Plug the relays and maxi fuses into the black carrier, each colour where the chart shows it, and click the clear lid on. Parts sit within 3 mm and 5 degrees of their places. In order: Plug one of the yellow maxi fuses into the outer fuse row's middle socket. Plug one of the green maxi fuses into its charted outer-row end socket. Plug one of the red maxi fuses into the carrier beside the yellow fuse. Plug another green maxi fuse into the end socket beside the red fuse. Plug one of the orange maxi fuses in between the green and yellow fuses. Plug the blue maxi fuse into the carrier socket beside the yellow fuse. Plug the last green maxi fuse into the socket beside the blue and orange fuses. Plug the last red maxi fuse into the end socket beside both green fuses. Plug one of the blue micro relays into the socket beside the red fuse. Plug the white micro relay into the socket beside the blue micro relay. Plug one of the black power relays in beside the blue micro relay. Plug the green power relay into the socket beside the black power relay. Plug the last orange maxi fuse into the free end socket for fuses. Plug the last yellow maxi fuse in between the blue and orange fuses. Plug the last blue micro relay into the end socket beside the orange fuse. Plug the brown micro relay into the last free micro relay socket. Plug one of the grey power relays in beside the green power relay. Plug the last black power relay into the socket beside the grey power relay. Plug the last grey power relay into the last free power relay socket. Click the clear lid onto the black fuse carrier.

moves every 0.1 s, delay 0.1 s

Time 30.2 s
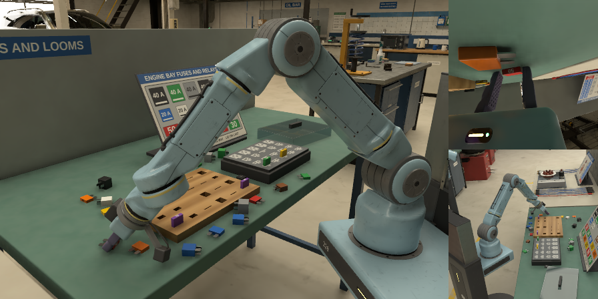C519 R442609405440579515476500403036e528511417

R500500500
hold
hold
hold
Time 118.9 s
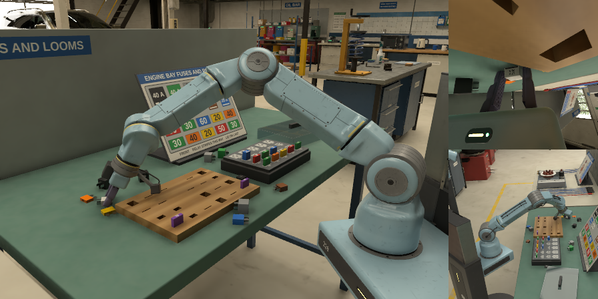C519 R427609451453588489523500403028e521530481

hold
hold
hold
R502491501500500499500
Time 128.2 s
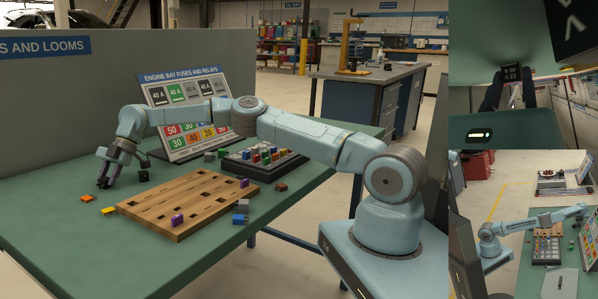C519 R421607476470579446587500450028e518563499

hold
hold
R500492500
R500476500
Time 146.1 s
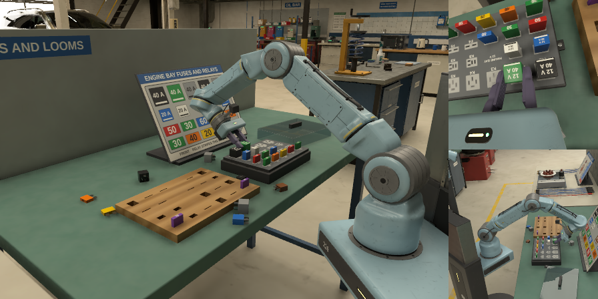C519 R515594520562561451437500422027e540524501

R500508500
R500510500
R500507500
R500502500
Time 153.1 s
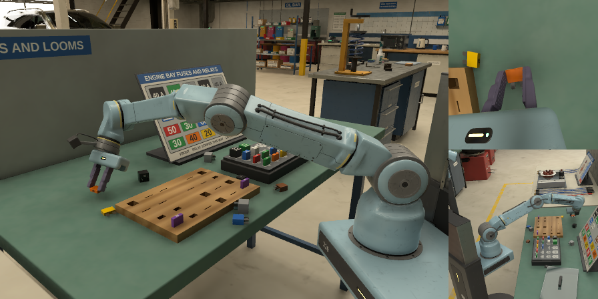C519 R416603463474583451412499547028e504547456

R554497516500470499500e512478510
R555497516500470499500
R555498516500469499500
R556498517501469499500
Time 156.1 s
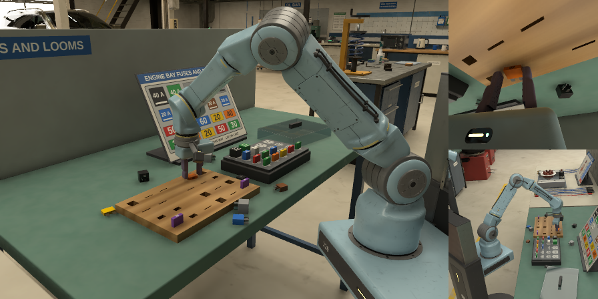C519 R475603482494600508420500441035e528508431

R499499500525500518500e508505451
R500499501521500515500
R501501501515501510500
R500502501509501506500
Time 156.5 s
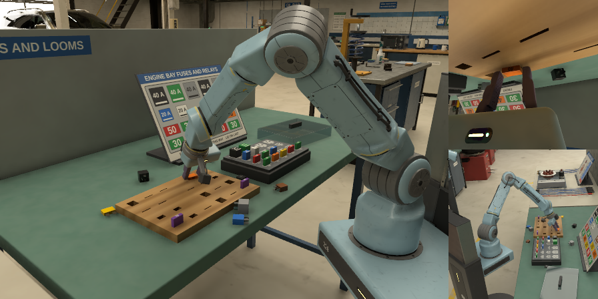C519 R475603482470587539420500440035e532509413

hold
hold
R501500500500500500484
hold
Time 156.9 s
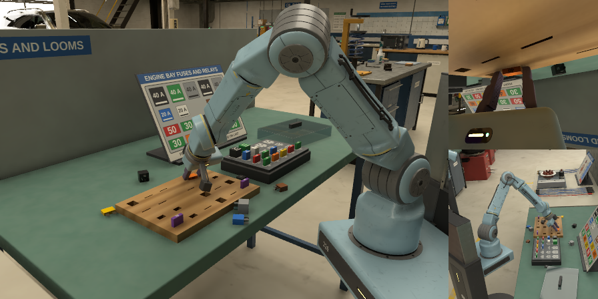C519 R475604482466582546419500441035e533509412

R500500500
hold
hold
R502489502499499499500
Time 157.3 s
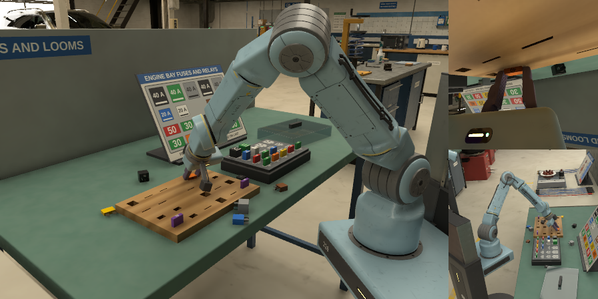C519 R475604482466582546419500441028e533508412

R505473504497499498500e512494491
R515462510493499495500
R527460518488497491500
R537467527483496487500
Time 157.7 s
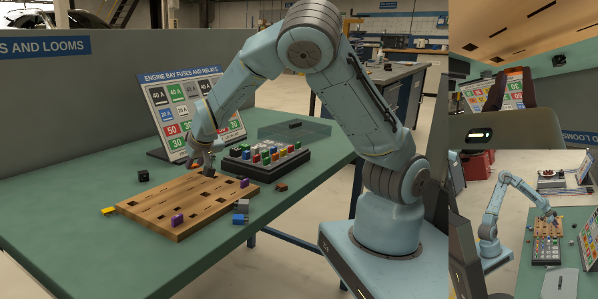C519 R478594484469585542420500440028e538505410

R544479532480496484500
R546488532479496482500
R548492533479496482500
R548494532480496482500
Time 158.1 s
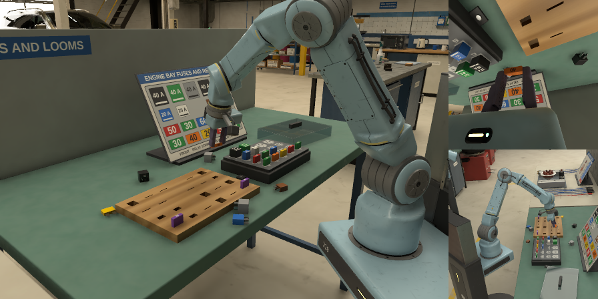C519 R495583496488598515424500435028e544496429

R547495533480495482500
R547495533479495481500e486513548
R547494533480496481500e486517548
R548494532481496480500e488519550
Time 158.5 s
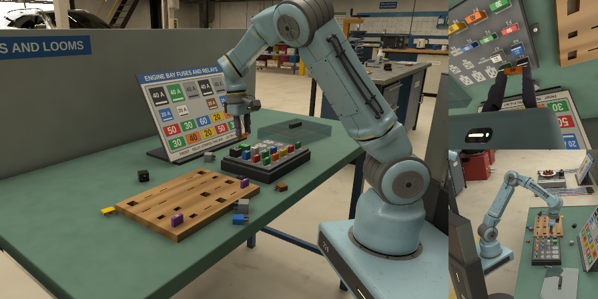C519 R515580510514598485428500430028e540499450

R547495532481496480500e491520550
R547497532481496480500e493524551
R547500533481495480500e494528550
R543511529483495482500
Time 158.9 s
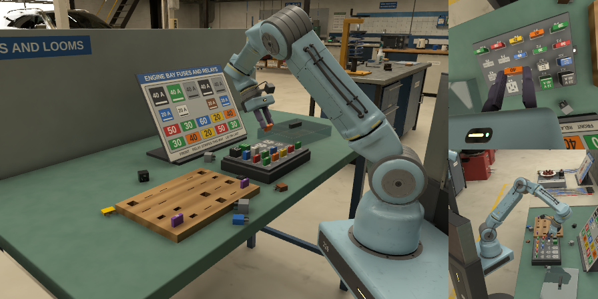C519 R535578524543582461433500426028e536507471

R537524526486496484500
R526530518491497488500
R514530510495499493500
R505520503
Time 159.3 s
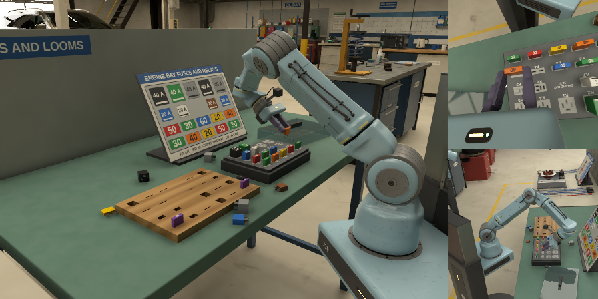C519 R551586536562560449437500422028e532521488

hold
R500501500
R500500500
hold
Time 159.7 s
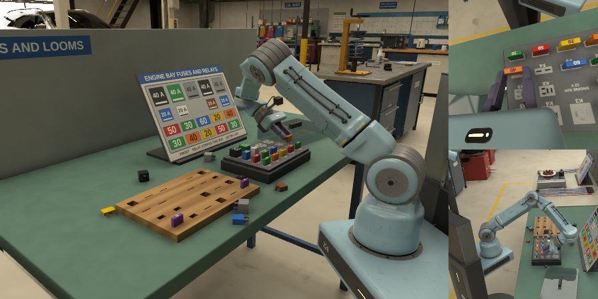C519 R552591536564558449437500422028e531525491

R500500500
R500502501
R500503501
R500505500
R499506500
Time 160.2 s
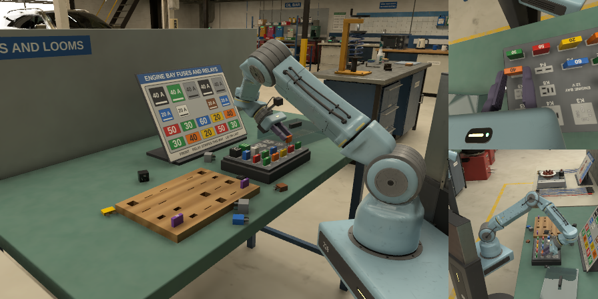C519 R552592537564558449437500422028e531525491

R499506500
R500507500
R500508500500499500500
R500507500
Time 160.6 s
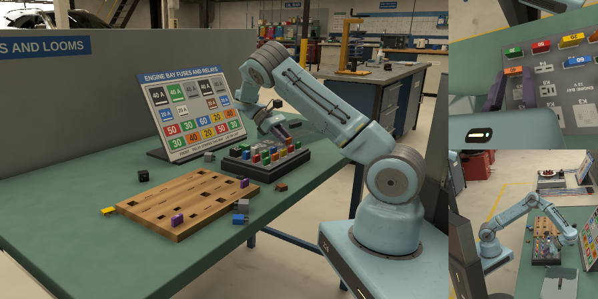C519 R552594536564557449437500422028e530526491

R500509500
R500510500
R500505500
R500502500
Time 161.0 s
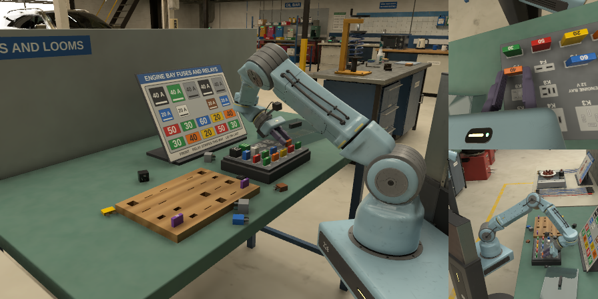C519 R552596536565557449437501422028e529528492

R500500500
R500499500
hold
hold
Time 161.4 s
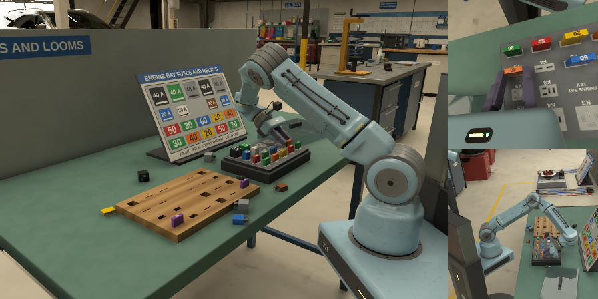C519 R552596536564557449437500422028e530527492

R500499500500500500513
hold
hold
hold
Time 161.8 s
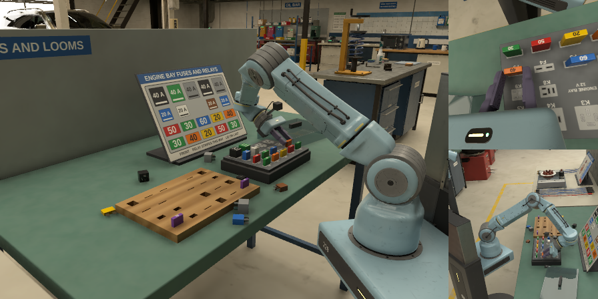C519 R552596536564558449437500422036e530527492

hold
R499500500
R497496499
R492484499500499501500
R485474497501497502500
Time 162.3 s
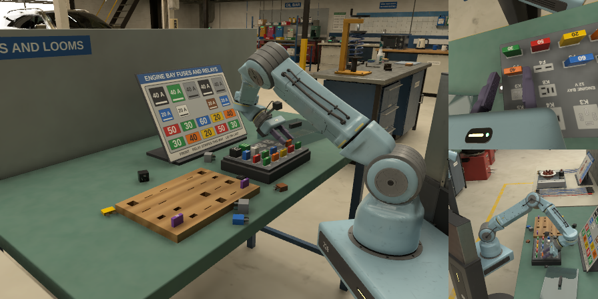C519 R552595536564557449437500422041e530527491

R475476488503493504500e497483476
R466484477504490506500e493482465
R460494468505487507500
R457501463505486508500
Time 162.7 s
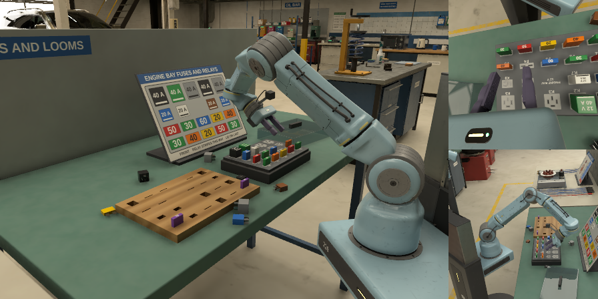C519 R541586531565563457445500416041e529519481

R456504461505485509500
R455505461504485510500
R455504461504485511500
R456504462503485511500
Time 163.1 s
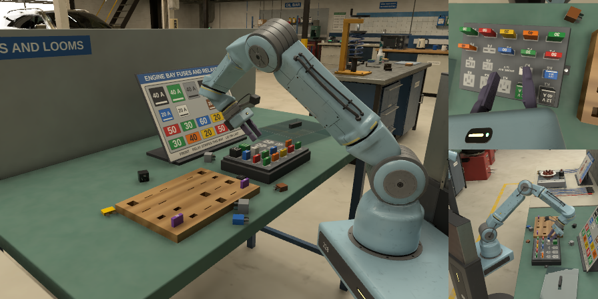C519 R523587514563574477465500406041e528512463

R456504461502486511500e499493467
R456504462502486510500
R455504462502485511500
R456504461501485511500
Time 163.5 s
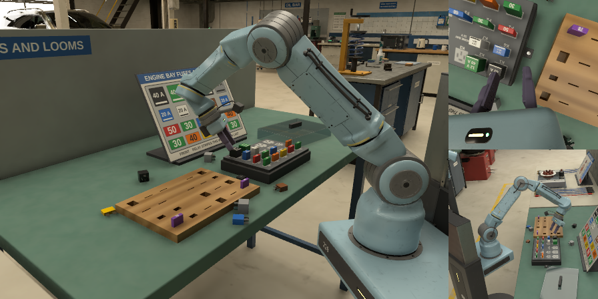C519 R504588497554584493487500401041e528509449

R456504462500486511500
R455504462499485511500
R457504463499485511500
R457504462498486511500
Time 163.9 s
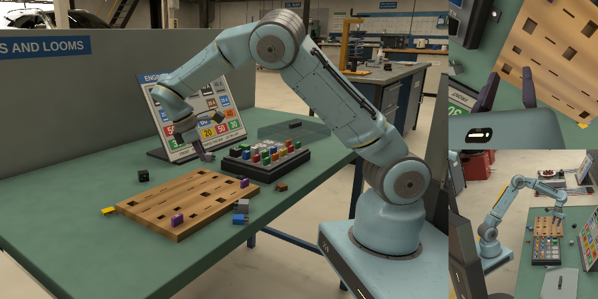C519 R484590480540592504510500400041e527509440

R456504461498486511500
R455504462497485511500e492509485
R456504463496485510500
R455504463496485510500
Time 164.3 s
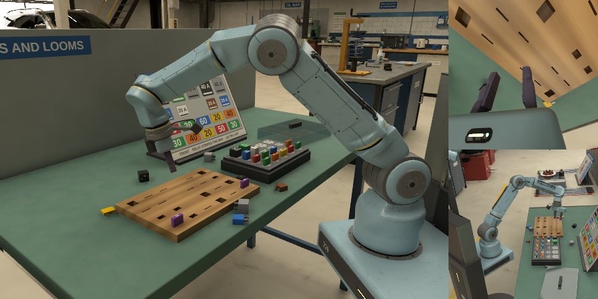C519 R466592463523597507531500405041e525511433

R456504464496486510500
R457505465495486510500
R461507468495487509500
R468511474496489507500
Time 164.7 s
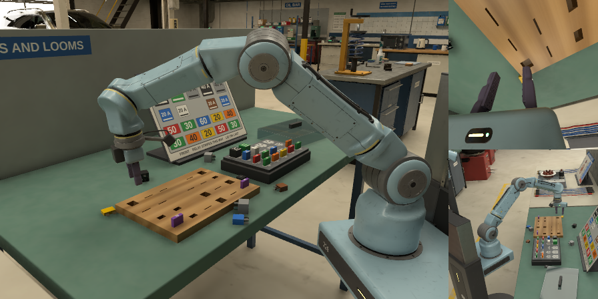C519 R447594447508600504552500414041e519518430

R480516484497494504500
R490518493498497502500
R496511499
R499503501
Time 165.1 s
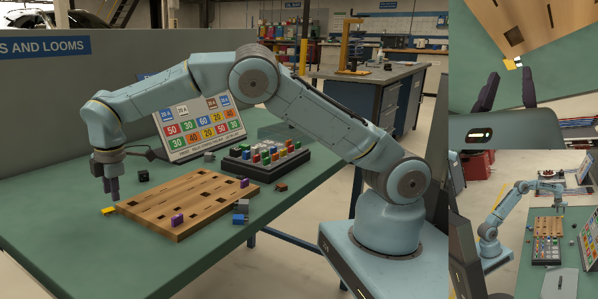C519 R437600438501600500561500421041e514525429

hold
hold
hold
R500508501500500501500
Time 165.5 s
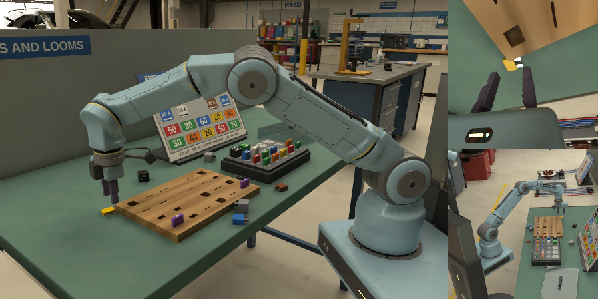C519 R437600439500600500561500421041e514525429

R499515502
R499520502
R500520501
R500514500
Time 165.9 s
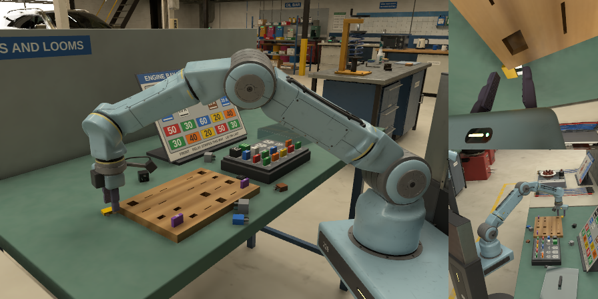C519 R437607439500600500561500421041e513527430

R500507500
hold
hold
hold
R500500500500500500473
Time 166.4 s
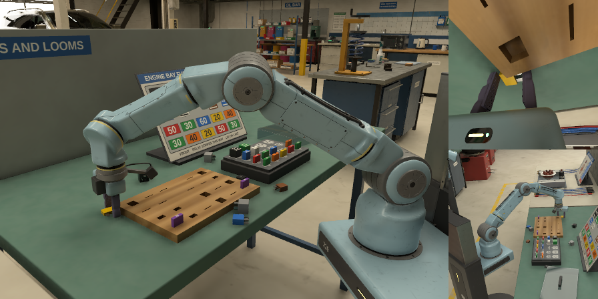C519 R437610439500600500561500421041e512528430

hold
hold
hold
hold
